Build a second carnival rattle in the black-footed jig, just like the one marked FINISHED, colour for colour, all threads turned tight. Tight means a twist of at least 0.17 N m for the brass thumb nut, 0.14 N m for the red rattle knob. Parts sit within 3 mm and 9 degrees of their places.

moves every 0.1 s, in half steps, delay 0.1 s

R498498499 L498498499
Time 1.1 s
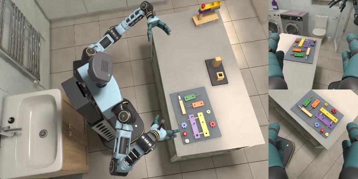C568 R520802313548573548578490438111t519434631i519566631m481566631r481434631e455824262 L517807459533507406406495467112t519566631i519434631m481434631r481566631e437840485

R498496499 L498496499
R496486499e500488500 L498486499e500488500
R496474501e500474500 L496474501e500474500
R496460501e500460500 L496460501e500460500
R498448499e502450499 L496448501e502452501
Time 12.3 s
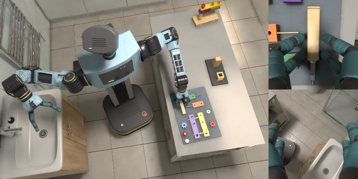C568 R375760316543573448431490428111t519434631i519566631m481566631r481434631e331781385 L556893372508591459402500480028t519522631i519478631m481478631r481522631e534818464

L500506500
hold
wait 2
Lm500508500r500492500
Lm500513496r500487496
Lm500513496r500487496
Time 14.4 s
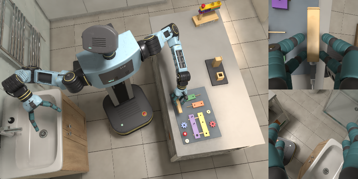C568 R375760316543573448431490428111t519434631i519566631m481566631r481434631e331781385 L545876370483586452407469478028t519522631i519478631m481482631r481517631e534812469

L429422479479490571500e472516505
L443408475473488570500
L456396470469486570500
L467388467467486570500
L478386467466484568500
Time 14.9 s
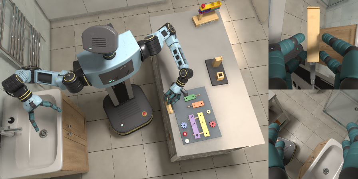C568 R375760316543573448431490428111t519434631i519566631m481566631r481434631e331781385 L530856365448557436439423481028t519522631i519478631m481482631r481517631e527816469

L489386470466482566500
L511386474465478563500
L532386480463476561500
L546386481462474558500
L554388483462472558500
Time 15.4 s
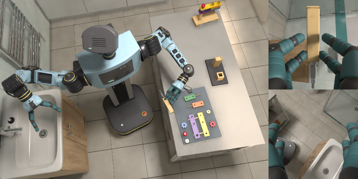C568 R375760316543573448431490428111t519434631i519566631m481566631r481434631e331781385 L531829358444510418485401498028t519522631i519478631m481482631r481517631e518823466

L563394488462470556500
L574404495462468556500
L587418506465466553500
L599430516466464551500
L606438520468462550500
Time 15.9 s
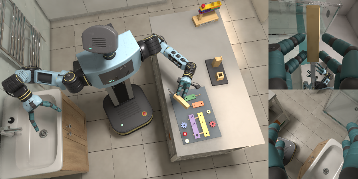C568 R375760316543573448431490428111t519434631i519566631m481566631r481434631e331781385 L547806357469468410523406526028t519522631i519478631m481482631r481517631e509831458

L610442523468462550500
L611450527468460550500
L611464533470458550500
L613484544473458549500
L610502552475458547500
